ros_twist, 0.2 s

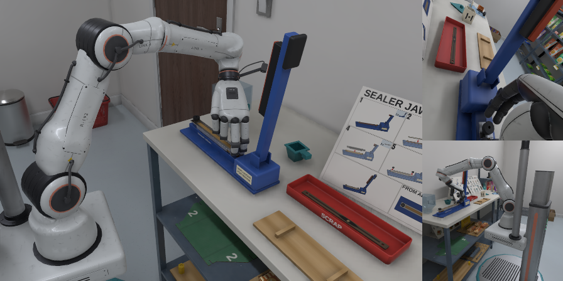R 584 54 76, 0 0 -100, -37 -93 0, 37, tips 20 38 177, 34 96 178, 9 96 178, -14 57 87, -31 56 79. Base. Camera 98 -782 670, 37 77 -52, 90 -43 1

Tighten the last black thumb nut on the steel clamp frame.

twist: {linear: {x: 0.000, y: 0.000, z: 0.002}, angular: {x: 0.00, y: 0.00, z: 0.00}}
gripper: {position: 0.037}
thumb: {thumb_x: 0.000, thumb_y: 0.000, thumb_z: 0.000}
index: {index_x: -0.001, index_y: -0.005, index_z: 0.001}
middle: {middle_x: 0.000, middle_y: 0.000, middle_z: 0.000}
ring: {ring_x: 0.001, ring_y: 0.001, ring_z: 0.008}
little: {little_x: -0.003, little_y: -0.003, little_z: 0.007}
cmd_vel: {linear: {x: 0.000, y: 0.000}, angular: {z: 0.00}}
